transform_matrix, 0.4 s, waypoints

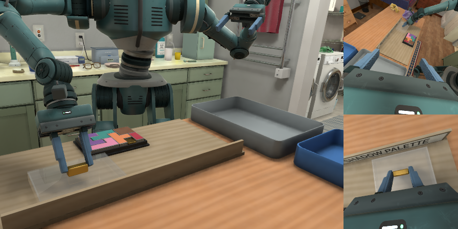R 635 -201 56, 55 21 -81, 36 -93 0, 42. L 299 294 331, 50 -69 -53, -80 -60 2, 110. Base. Camera 1179 -150 355, -91 25 -33, 25 97 5
right matrix: 0.753 0.365 0.548 0.635 0.297 -0.931 0.212 -0.201 0.588 0.003 -0.809 0.056; gripper: 0.042
left matrix: 0.328 -0.803 0.497 0.299 -0.414 -0.595 -0.688 0.294 0.849 0.020 -0.528 0.331; gripper: 0.110
base: 0.000 0.000 0.000

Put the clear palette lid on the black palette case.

right matrix: 0.753 0.365 0.548 0.625 0.298 -0.931 0.211 -0.197 0.587 0.004 -0.810 0.094; gripper: 0.037
